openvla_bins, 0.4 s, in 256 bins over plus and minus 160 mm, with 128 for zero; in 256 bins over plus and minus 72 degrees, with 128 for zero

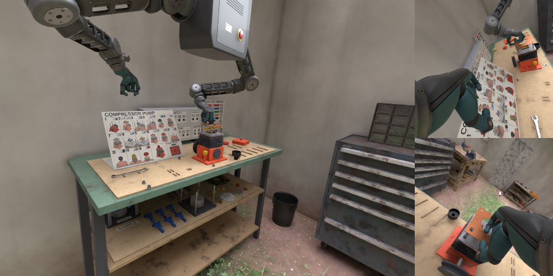R 2 -79 1204, -4 97 24, 70 20 -69, 9, tips 18 29 106, 18 62 107, 6 43 69, -10 41 62. L -362 -195 956, -6 97 24, -30 21 -93, 30, tips 15 -16 107, 16 -78 108, 6 -44 74, -10 -40 66. Base. Camera 425, 6 -97 -24

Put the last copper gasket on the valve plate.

128 135 130 128 128 128 16 128 128 128 128 128 128 128 128 128 128 128 128 128 128 128 128 128 128 80 128 128 128 128 128 128 128 128 128 128 128 128 128 128 128
